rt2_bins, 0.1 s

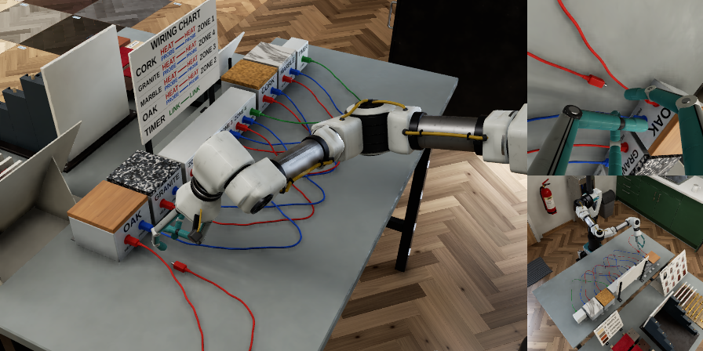R 719 1 77, 44 -7 -90, 88 -14 44, 39, tips 0 38 172, 17 11 200, -17 10 200. Base. Camera 246 740 936, 28 -73 -62, -93 -36 0

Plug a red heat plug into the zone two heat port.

0 123 128 127 128 127 128 198 128 128 128 128 128 128 128 128 128 128 128 128
